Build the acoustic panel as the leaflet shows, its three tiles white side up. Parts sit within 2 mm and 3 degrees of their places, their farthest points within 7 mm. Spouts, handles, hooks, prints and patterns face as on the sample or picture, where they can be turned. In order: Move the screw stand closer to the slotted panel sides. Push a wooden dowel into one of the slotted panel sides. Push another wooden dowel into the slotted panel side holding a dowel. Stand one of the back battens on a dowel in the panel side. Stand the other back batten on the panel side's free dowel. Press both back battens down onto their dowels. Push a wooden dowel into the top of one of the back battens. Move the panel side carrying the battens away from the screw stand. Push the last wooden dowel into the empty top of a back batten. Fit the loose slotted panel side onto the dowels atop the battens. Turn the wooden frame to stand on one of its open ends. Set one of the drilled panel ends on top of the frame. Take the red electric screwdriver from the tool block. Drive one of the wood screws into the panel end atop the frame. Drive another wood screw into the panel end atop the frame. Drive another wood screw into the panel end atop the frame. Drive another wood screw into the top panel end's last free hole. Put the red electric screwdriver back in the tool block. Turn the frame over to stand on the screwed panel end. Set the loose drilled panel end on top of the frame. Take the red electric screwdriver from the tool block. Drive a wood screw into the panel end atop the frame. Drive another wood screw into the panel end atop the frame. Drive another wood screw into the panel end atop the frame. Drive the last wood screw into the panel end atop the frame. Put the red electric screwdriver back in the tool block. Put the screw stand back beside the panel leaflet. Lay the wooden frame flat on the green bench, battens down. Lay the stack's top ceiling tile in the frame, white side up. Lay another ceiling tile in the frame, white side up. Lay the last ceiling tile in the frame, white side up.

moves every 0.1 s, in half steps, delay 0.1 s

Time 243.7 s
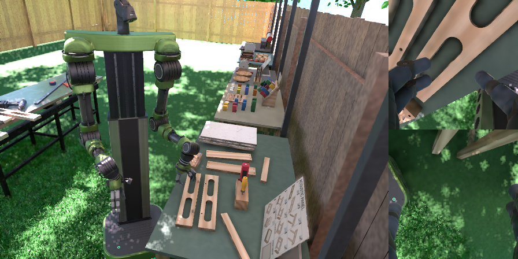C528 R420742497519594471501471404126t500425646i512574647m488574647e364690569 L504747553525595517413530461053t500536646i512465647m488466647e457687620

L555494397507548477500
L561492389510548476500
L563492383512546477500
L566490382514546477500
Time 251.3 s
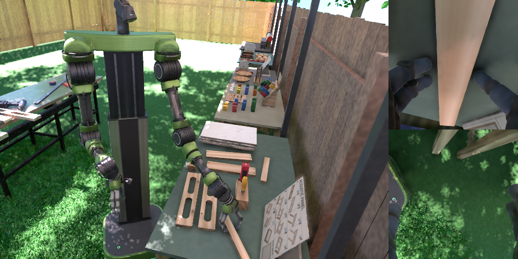C528 R419742497519594471501471404126t500425646i512574647m488574647e364689569 L563769490508594467597501526043t500529646i512467646m488472647e496678566

Lt500501500i500512501m500501500
Lt500483494i500512498m500513496
Lt500466484i500524493m500526490
Lt500457474i500534486m500536483
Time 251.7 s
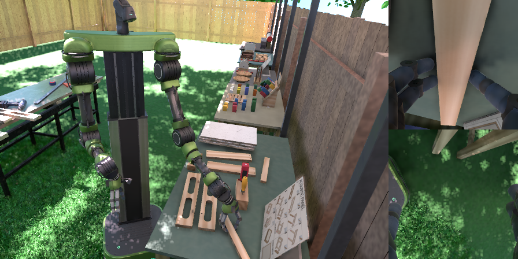C528 R419742497519594471501471404126t500425646i512574647m488574647e364690569 L563769490508594466597501526034t500523645i512471646m488474647e496678566

Lt500461477i500531489m500538482
Li500531488m500540481
hold
hold
L500488506
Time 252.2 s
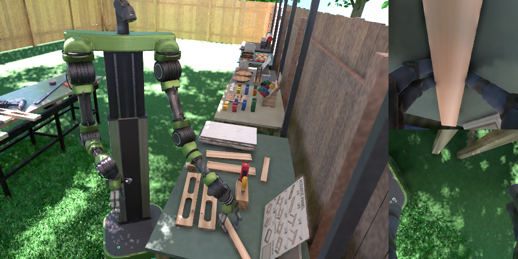C528 R419742497519594471501471404126t500425646i512574647m488574647e364690569 L563769490508594466597501526031t500521643i512472645m488473647e496678566

L500468506
L498446506496496498500
L493428506490492498500t500467483i500527491m500537484
L485426509479486498500t500472487i500523493m500533487
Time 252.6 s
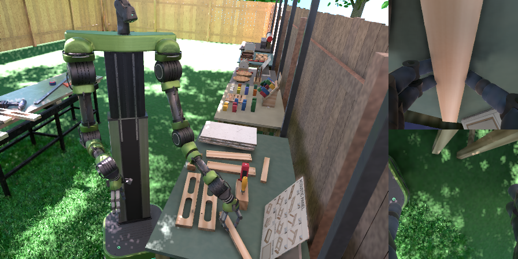C528 R420742497519594471501471404126t500425646i512574647m488574647e364690569 L564764491509593466596501527031t500521643i512472645m488473647e493681570

L477430514470480499500t500470485i500525492m500534485
L473436517463474500500t500466482i500528490m500537483
L472442516459472500500t500462478i500531488m500540480
L471446518456470501500
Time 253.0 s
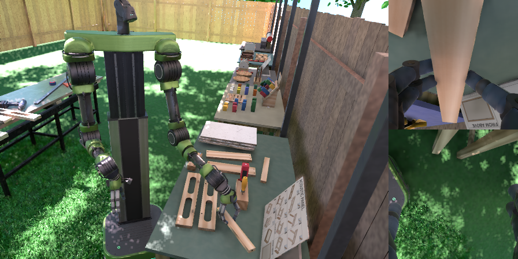C528 R420742497519594471501471404126t500425646i512574647m488574647e364690569 L560754492515587452592505538031t500521643i512472645m488474647e485685580

L471450518454470501500m500540481
L471450518454470501500
L471452518454472502500
L469452518454472502500
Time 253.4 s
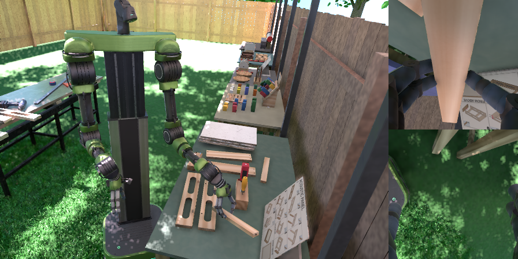C528 R420742497519594471501471404126t500425646i512574647m488574647e364690569 L556746494523574436585516549031t500521643i512472645m488474647e478688590

L469454518455472505500
L469456518455472505500
L470456516455474505500
L470456516452474506500
